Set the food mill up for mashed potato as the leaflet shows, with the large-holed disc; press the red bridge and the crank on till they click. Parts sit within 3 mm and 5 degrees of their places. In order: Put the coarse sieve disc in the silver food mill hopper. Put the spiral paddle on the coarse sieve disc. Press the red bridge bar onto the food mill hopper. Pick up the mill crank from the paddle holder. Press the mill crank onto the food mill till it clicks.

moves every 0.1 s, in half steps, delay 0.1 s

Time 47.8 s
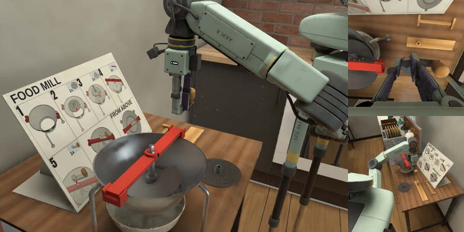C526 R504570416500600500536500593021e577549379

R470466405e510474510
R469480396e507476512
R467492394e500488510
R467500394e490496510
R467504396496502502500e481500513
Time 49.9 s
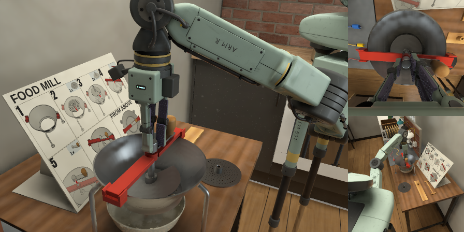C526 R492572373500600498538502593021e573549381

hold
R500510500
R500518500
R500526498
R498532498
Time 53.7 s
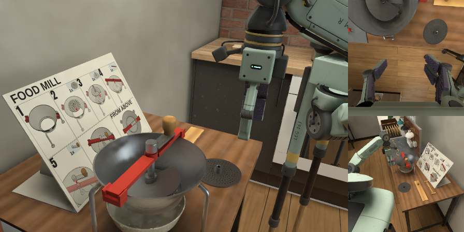C526 R539562376499600497538503592090e620542369

R500502500
hold
hold
hold
hold
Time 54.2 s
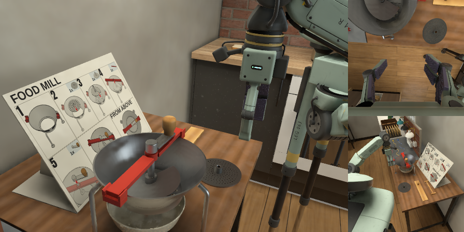C526 R539562376500600498538502592090e620542369

hold
hold
hold
hold
hold
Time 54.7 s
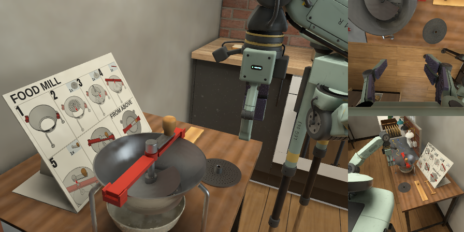C526 R539562376500600498538502592090e620542369

done
